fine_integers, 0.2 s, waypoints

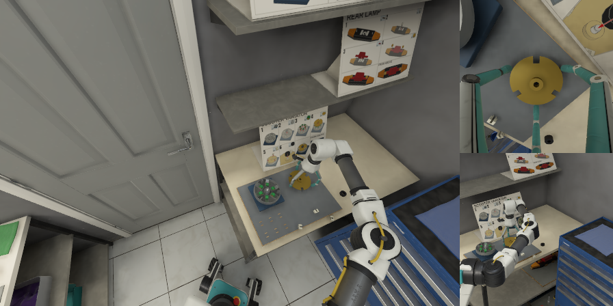R 740 -160 33, 0 0 -100, 81 -58 0, 122, tips 0 -67 200, 58 34 200, -59 34 200. Base. Camera 186 22 919, 53 23 -82, 39 -92 -1
74010,-16016,3276,27938,14321,-5,12215,0,-6721,19993,5842,3362,19984,-5886,3369,19986,0,0,0

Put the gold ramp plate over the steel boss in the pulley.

74017,-16016,3288,27940,14322,-3,9991,0,-5018,19974,3753,2156,19963,-3835,2203,19960,2,-9,0
